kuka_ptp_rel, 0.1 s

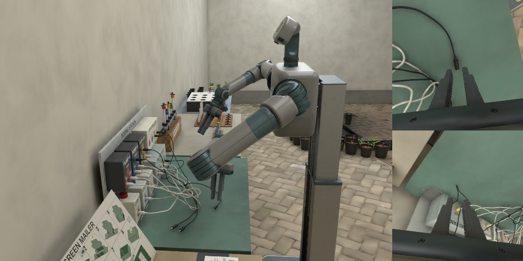R joints 58 88 -81 126 70 -37 8, 498 -400 195, 47 33 -82, -58 82 0, 22. L joints 60 29 -101 129 52 -102 170, 382 140 59, 9 22 -97, -92 39 0, 22. Torso joints 826. Base. Camera 288 1671 887, 11 -94 -31, -99 -11 -3

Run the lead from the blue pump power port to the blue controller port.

L: PTP_REL {A1 -0.84, A2 -0.18, A3 -0.61, A4 -1.19, A5 -1.25, A6 0.83, A7 -0.46}
